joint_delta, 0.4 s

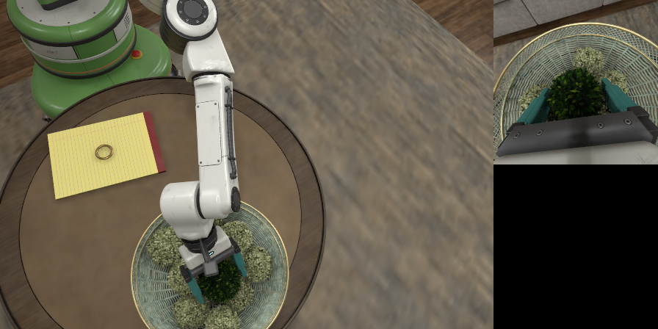R joints -19 67 96 45 -53 -40 139, 1039 -103 141, 58 -4 -81, -7 -100 0, 94. Torso joints 269. Camera 1151 -182 980, -33 31 -89, 58 81 7

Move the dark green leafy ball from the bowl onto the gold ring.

R503498498493498504504500
